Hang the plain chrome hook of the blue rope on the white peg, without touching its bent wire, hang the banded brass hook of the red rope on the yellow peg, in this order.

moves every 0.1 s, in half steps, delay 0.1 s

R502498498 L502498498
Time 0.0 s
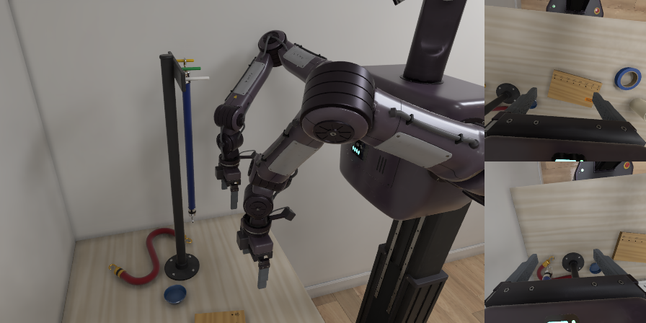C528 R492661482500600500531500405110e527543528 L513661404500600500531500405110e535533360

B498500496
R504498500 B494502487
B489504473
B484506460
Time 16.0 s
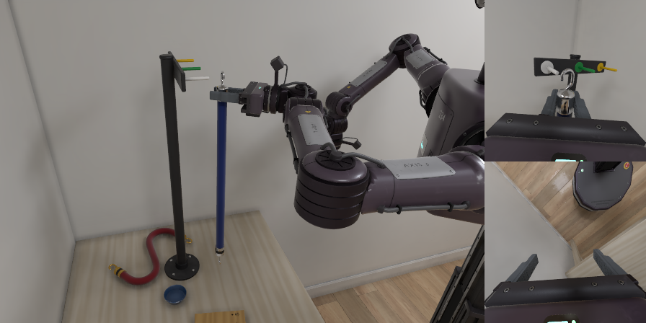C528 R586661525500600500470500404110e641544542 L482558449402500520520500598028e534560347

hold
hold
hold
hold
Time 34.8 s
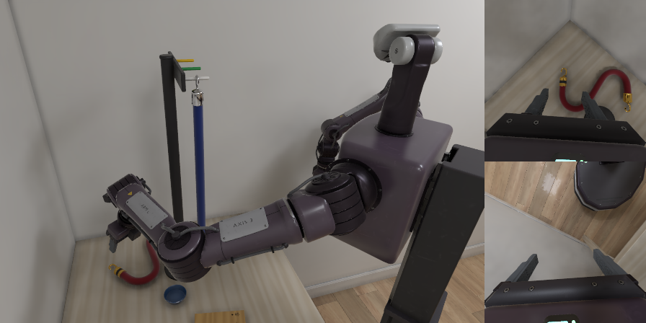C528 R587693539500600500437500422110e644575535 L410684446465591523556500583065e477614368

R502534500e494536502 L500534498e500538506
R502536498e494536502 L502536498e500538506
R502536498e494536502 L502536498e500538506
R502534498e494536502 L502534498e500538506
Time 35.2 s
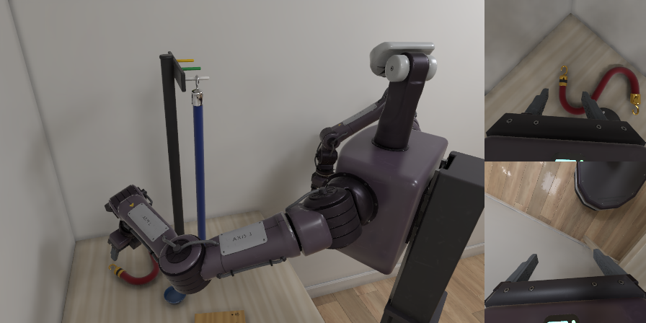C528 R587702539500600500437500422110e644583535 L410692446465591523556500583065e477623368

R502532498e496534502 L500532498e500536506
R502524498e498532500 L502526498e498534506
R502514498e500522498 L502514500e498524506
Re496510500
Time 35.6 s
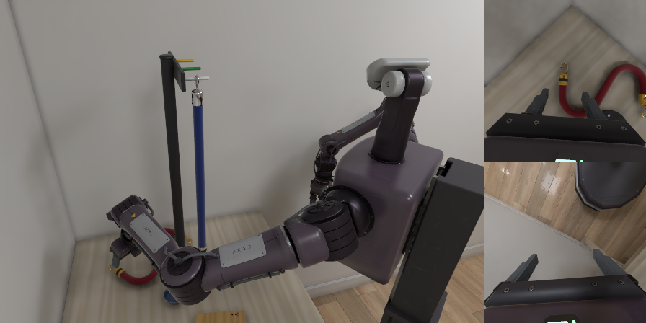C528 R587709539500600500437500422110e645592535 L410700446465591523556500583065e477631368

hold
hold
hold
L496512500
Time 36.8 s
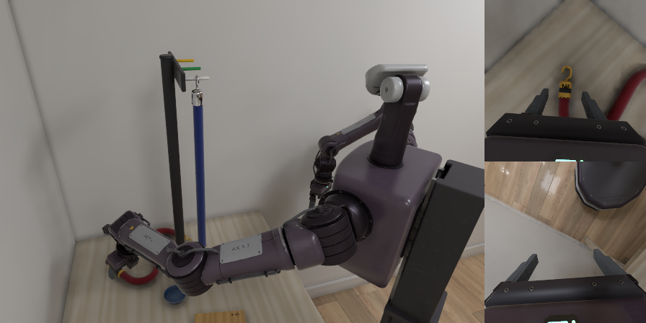C528 R587710539500600500437500422110e645592535 L403716449466591523555500583065e478636380

L494520504
hold
hold
L502498496
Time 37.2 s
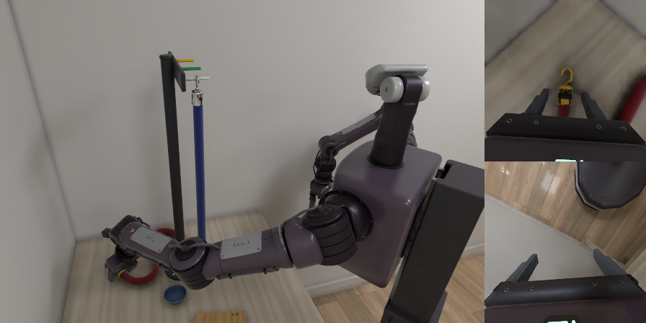C528 R587710539500600500437500422110e645592535 L401720450465591523555500583065e479637384

hold
hold
hold
L502498498500500502460
L502498498500500502460
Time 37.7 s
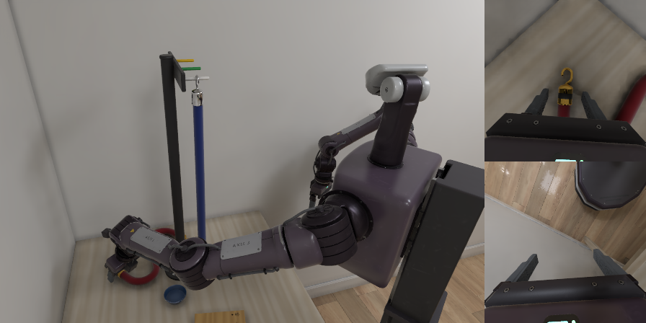C528 R587710539500600500437500422110e645592535 L401720450465591523555500583065e479637384

L502498498500500500460
hold
hold
hold
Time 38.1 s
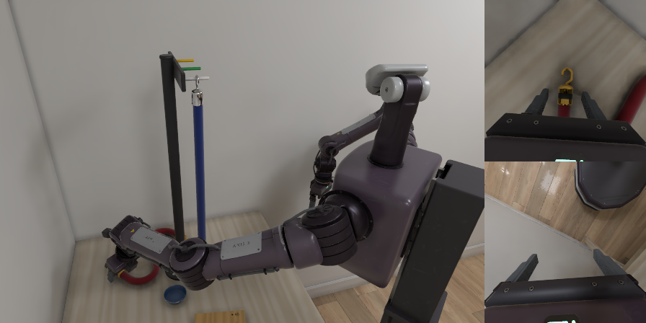C528 R587710539500600500437500422110e645592535 L401720450465591523555500583065e479637384

L502498498500500500460
L502498498500500500460
L502498498500500500467
hold
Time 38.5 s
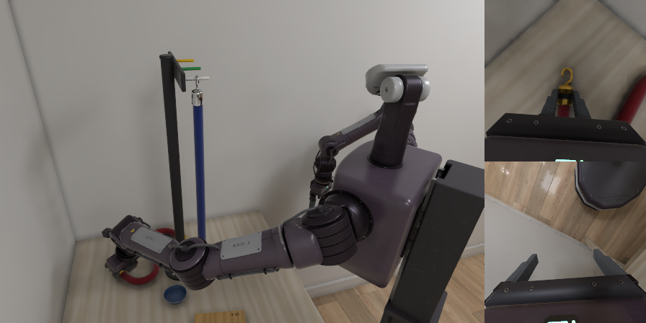C528 R587710539500600500437500422110e645592535 L401720450465591523555500583028e478637384

L502492498
L502478498
L500460498502500500500
L500442498502500502500
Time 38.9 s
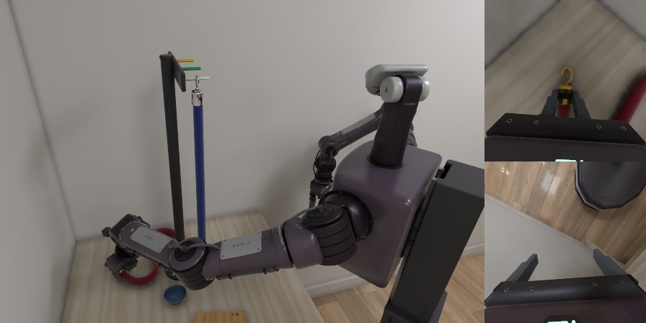C528 R587710539500600500437500422110e645592535 L401719450465591523555501583028e478636383

L500422496504500506500
L500406498507500511500
L496396496511500517500
L494390496515500521500
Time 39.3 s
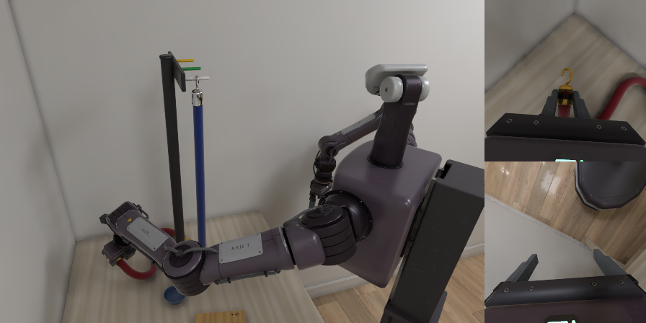C528 R587710539500600500437500422110e645592535 L401700450459587527555500583028e477631371

L494386496516500523500
L494386496518500525500
L492386493518500527500
L493388491520500529500
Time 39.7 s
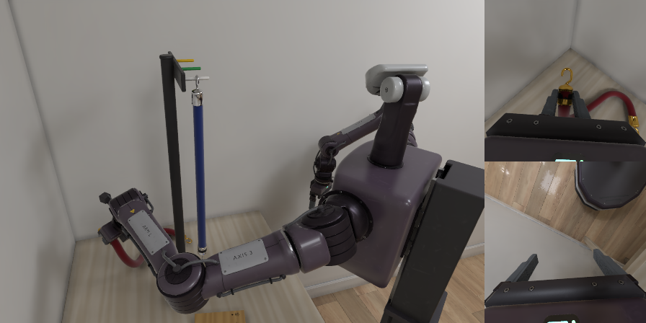C528 R587710539500600500437500422110e645592535 L399675449444574537555500584028e478626357

L493390491520500529500
L495392492520500529500
L495394492520500531500
L495398490520500531500
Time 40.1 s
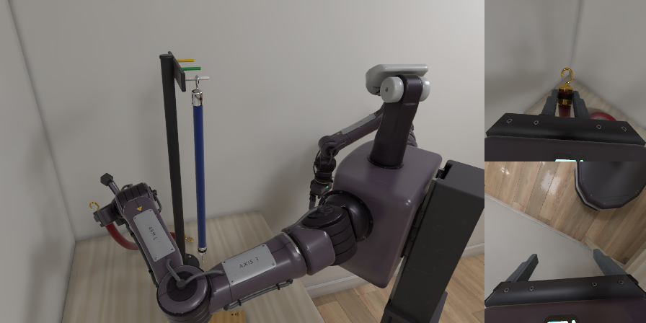C528 R587710539500600500437500422110e645592535 L397654448431556545555500584028e481623348

L495398488522500532500
L495400486522498532500
L497402484520496531500
L499402484520496531500
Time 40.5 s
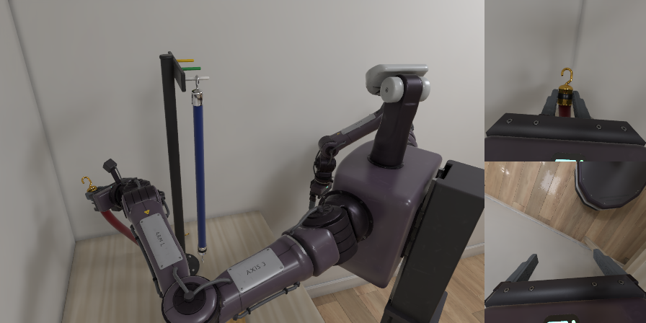C528 R587709539500600500437500422110e645592535 L396629445419527551554500584028e486619338

L499402484520496531500
L499400482520496533500
L501400480518496533500
L502400476518494531500
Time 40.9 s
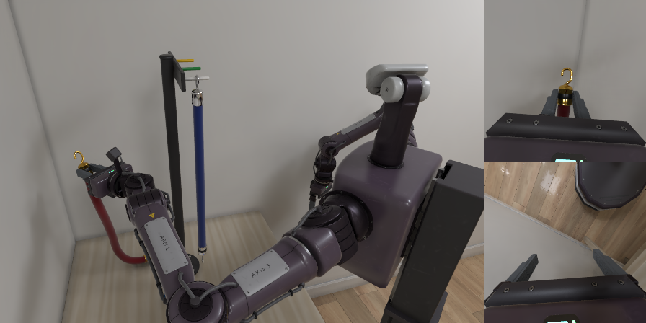C528 R587710539500600500437500422110e645592535 L395608441414500551551500586028e488617335

L504396474520494531500
L508396474518492531500
L508398472516492531500
L510398471514492529500
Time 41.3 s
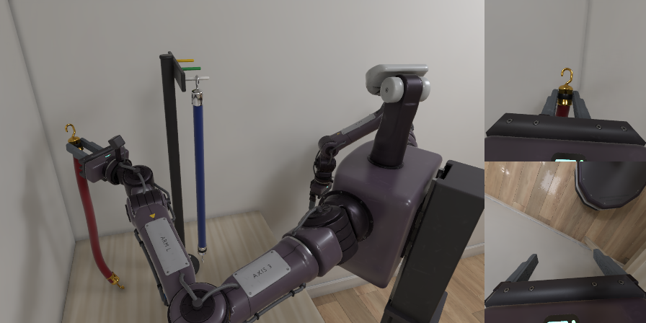C528 R587709539500600500437500422110e645592535 L396588437414477546547500588028e488617334

L512400469510492523500
L514402467507492515500e496488504
L516406465504492506500e498478498
L521408463502492502500
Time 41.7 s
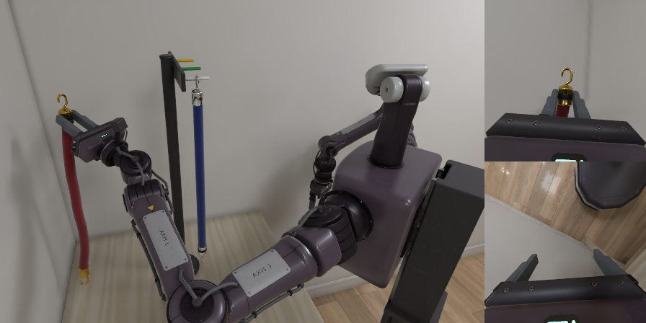C528 R587710539500600500437500422110e645592535 L397567430417459538541501591028e487615335

L525414462502492502500
L529418460500492502500
L533426460500494500500
L533438462500496500500
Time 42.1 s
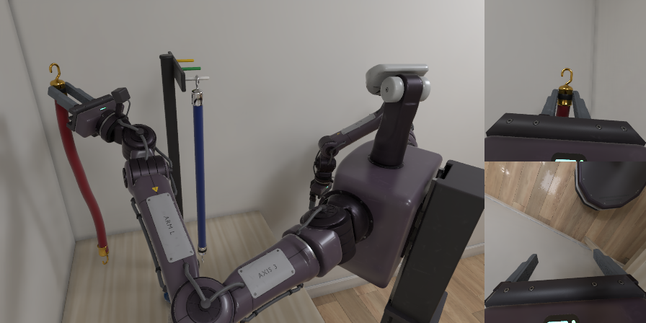C528 R587710539500600500437500422110e644592535 L402549422415458532535501594028e489611333

L530454470500498500500
L524470478
L515484487
L508492495
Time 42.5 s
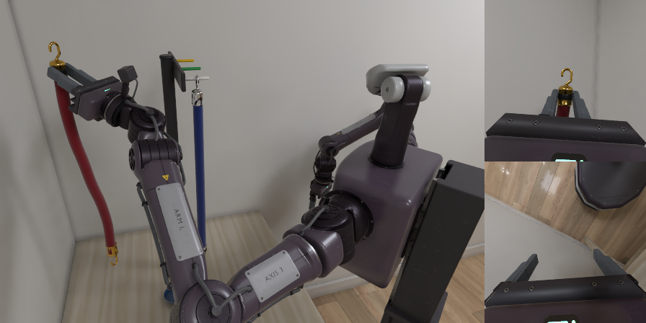C528 R587709539500600500437500422110e644592535 L408538415414458531533500594028e491608330

hold
hold
hold
hold
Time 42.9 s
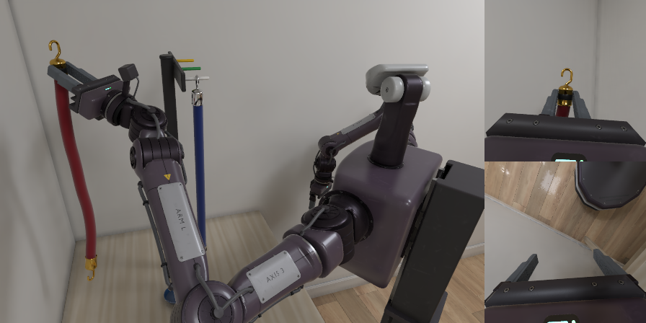C528 R587709539500600500437500422110e644592535 L409538415414458531534500594028e491608329

hold
L504496500
hold
L504496498
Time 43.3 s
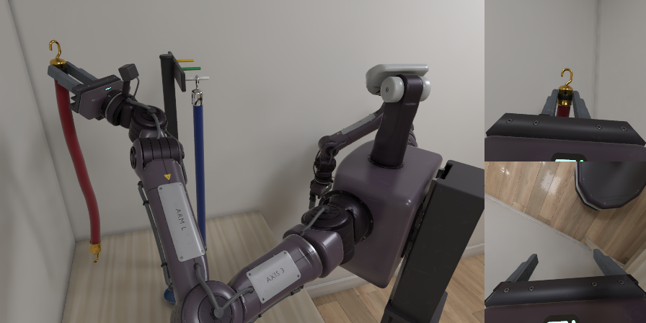C528 R587709539500600500437500422110e644592535 L409538415414458531534500594028e491608330

hold
hold
hold
hold
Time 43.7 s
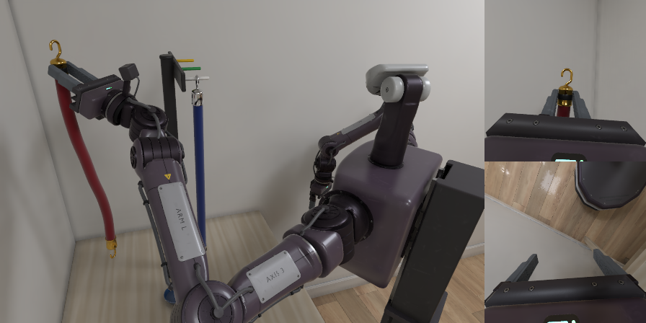C528 R587709539500600500437500422110e644592535 L409538415414458531534500594028e491608330

hold
hold
hold
hold
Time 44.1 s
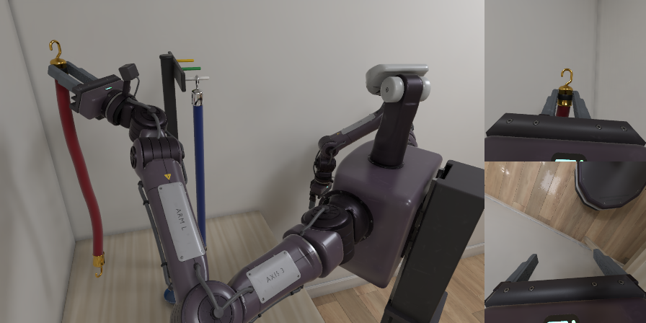C528 R587709539500600500437500422110e644592535 L409538415414458531534500594028e491608330

hold
hold
hold
hold
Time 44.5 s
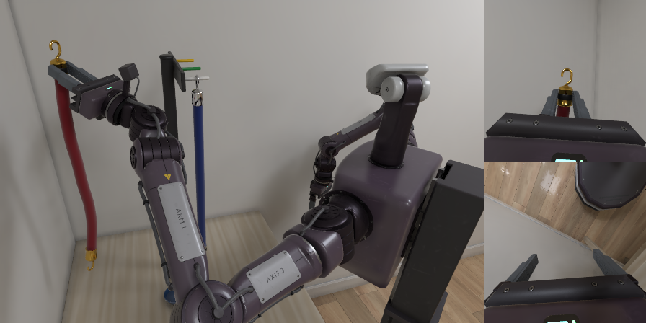C528 R587709539500600500437500422110e644592535 L409538415414458531534500594028e491608330

hold
hold
hold
hold
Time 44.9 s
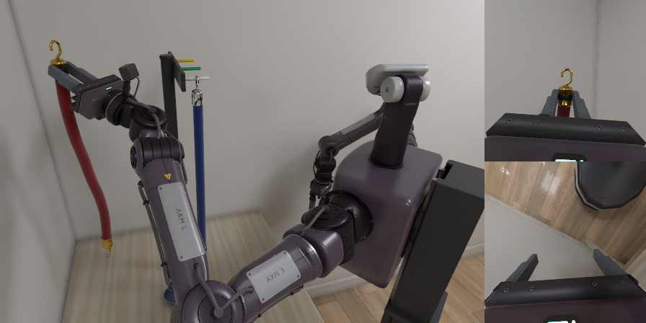C528 R587709539500600500437500422110e644592535 L409538415414458531534500594028e491608330

hold
hold
hold
hold
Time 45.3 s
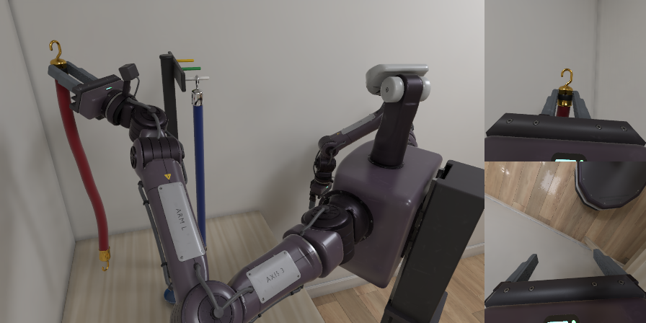C528 R587709539500600500437500422110e644592535 L409538415414458531534500594028e491608330

hold
hold
hold
hold
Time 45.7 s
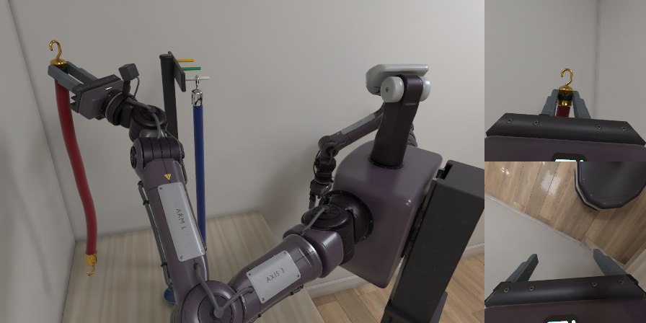C528 R587709539500600500437500422110e644592535 L409538415414458531534500594028e491608330

hold
hold
B496496503
B488486510
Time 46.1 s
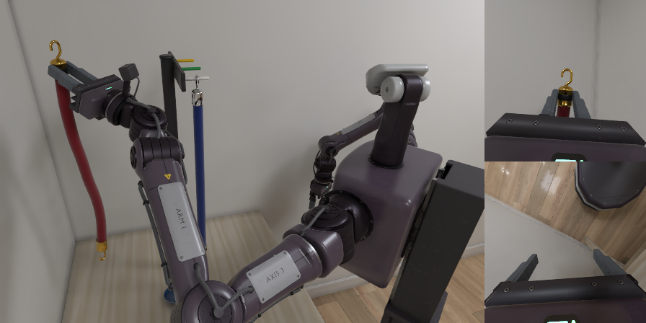C528 R587709539500600500437500422110e645592535 L409538415414458531534500594028e492608329

L510494499 B479475519
B471466526
B466459530
B463455533
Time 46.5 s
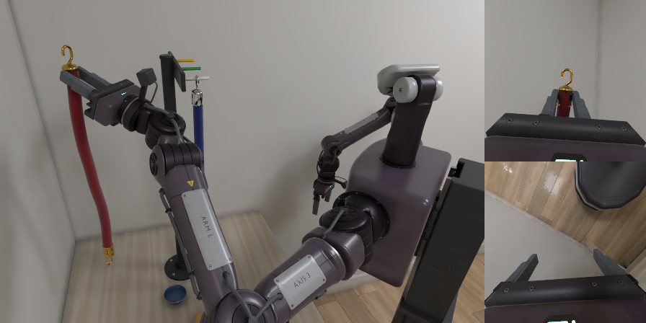C528 R594709541500600500442500418110e654592542 L424538406413458525528500596028e517608325

B462455534
B465458532
B470463528
B476472522
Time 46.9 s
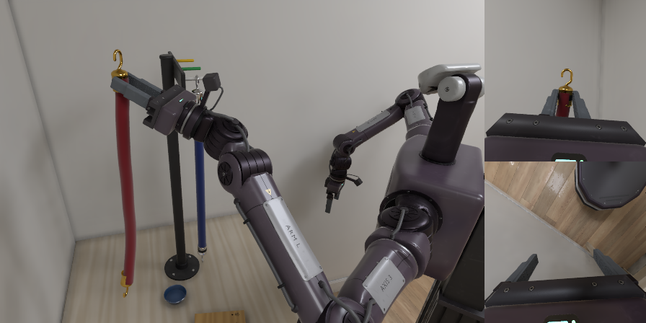C528 R605709545500600500450500413110e662592550 L448537395411458517519500598028e542608324

B485482514
B494493505
hold
hold
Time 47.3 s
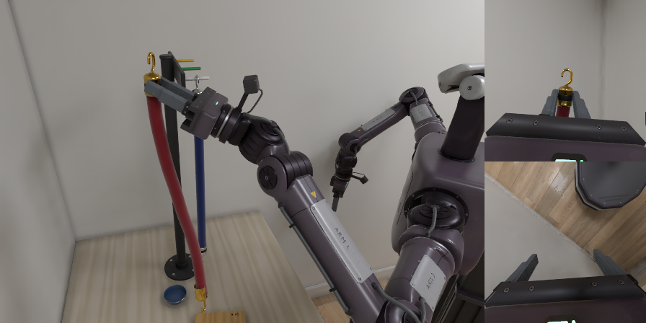C528 R610710548500600500454500411110e666592555 L460537392410458513514501599028e557608324

hold
hold
hold
hold
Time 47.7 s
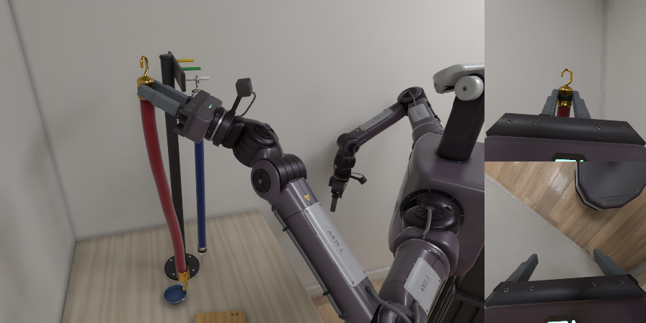C528 R609709547500600500454500411110e667592555 L459538391410458513514500599028e557608323

hold
hold
hold
hold
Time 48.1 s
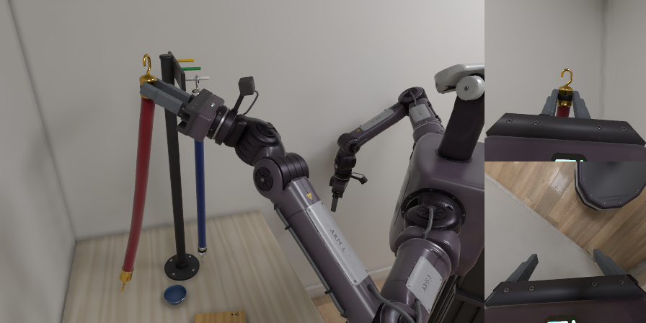C528 R610710548500600500454500411110e667592555 L459538391410458513514500599028e557608323

hold
hold
hold
hold
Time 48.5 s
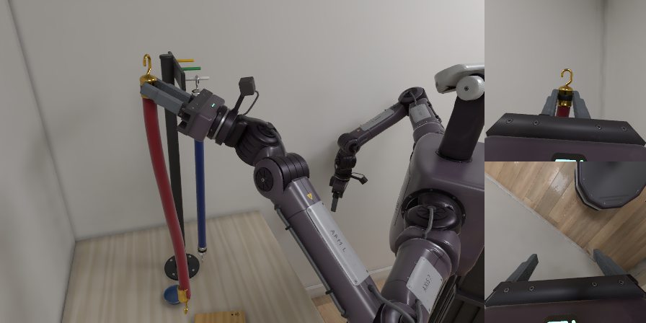C528 R610709548500600500454500411110e667592555 L459538391410458513514500599028e557608323

hold
hold
L514496505
L525496514
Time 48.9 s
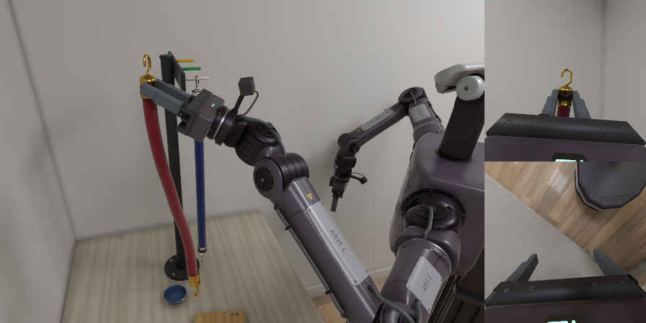C528 R610709548500600500454500411110e667592555 L459538391410458513514500599028e557608323

L540496523
L552498534
L561498542
L571498551
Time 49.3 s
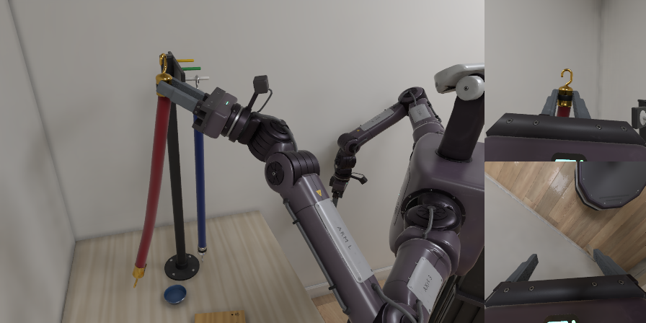C528 R610709548500600500454500411110e667592555 L468538397410458513514500599028e557608324

L576500559
L576502563500498500500
L573502567
L569502571500498500500
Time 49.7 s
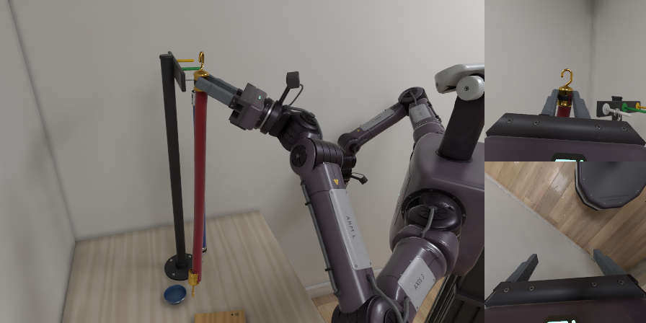C528 R610709548500600500454500411110e667592555 L482539409410458513514500599028e551609328

L565504573
L561506576500498502500
L553510580500496502500
L546510581500496500500
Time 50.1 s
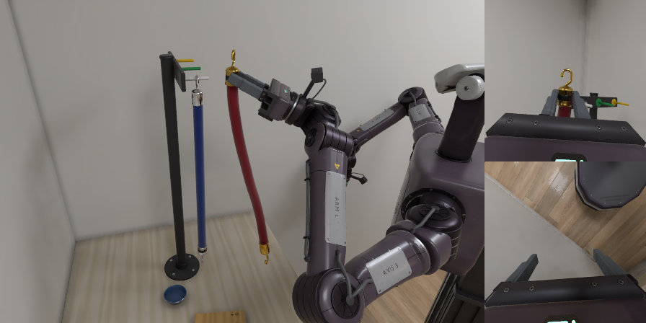C528 R610710548500600500454500411110e667592555 L497541428410458511512500599028e537606346

L534514587500496500500
L520518592500494500500
L504518588500492500500
L492522588500492500500
